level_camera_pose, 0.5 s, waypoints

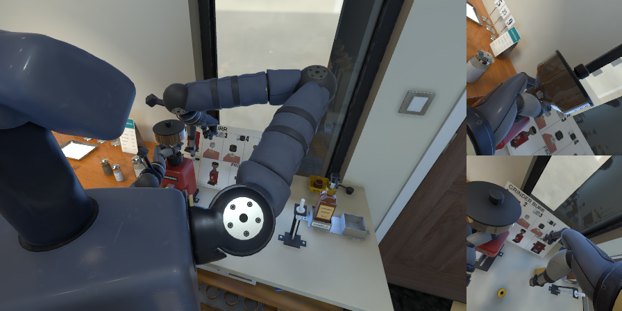R -104 404 611, 0 100 0, 37 0 93, 90, tips 15 -6 124, 24 99 126, 6 99 125, -10 40 66, -21 39 60. L -208 480 721, 70 -1 71, 71 -6 -70, 18, tips 18 -38 124, 24 -80 129, 3 -63 127, -13 -113 120, -31 -111 98. Base. Camera 763, 0 59 80, 100 0 0
R474601403500600500537500593090t500500500i500500500m500500500r500500500l500500500 L448620430570499571571494430018t500500500i500500500m500500500r500500500l500500500 B500500500

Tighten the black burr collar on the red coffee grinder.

L448621430570499571571494430003t503481494i499511499m500504499l500499499
